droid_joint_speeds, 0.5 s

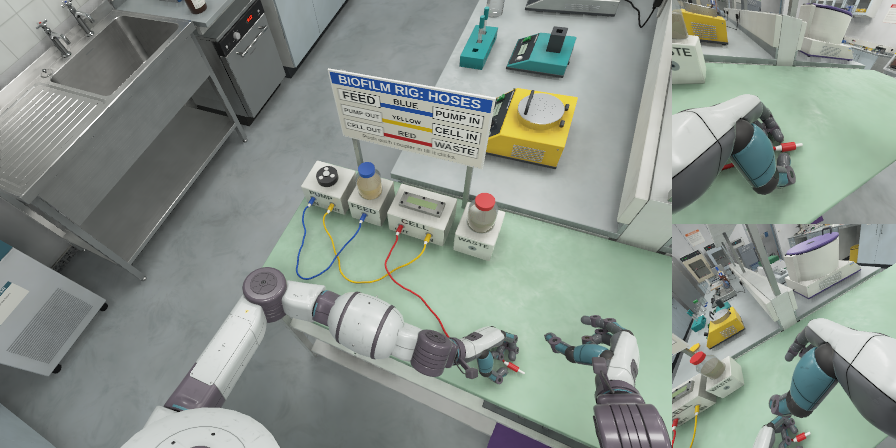R joints 129 111 -78 126 -100 57 -88, 567 -552 251, 53 53 -67, 60 -78 -14, 45, tips 21 13 152, 21 103 153, 9 54 92. L joints 110 -2 -94 100 -144 51 -70, 535 -474 0, -26 -61 -75, -92 38 1, 12, tips 25 -35 133, 26 -81 135, 9 -54 93. Torso joints 329. Base. Camera 235 -299 1153, 48 28 -83, 24 -95 -18

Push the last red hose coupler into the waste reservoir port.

[0.00, 0.00, 0.00, 0.00, 0.00, 0.00, 0.00, 0.61, 0.000, 0.000, 0.000, 0.000, 0.000, 0.000, 0.000, 0.000, 0.000, 0.00, 0.00, 0.00, 0.00, 0.00, 0.00, 0.00, 0.98, 0.002, -0.006, 0.000, 0.002, 0.015, 0.000, 0.000, 0.000, 0.000, 0.000, 0.000, 0.000, 0.000]
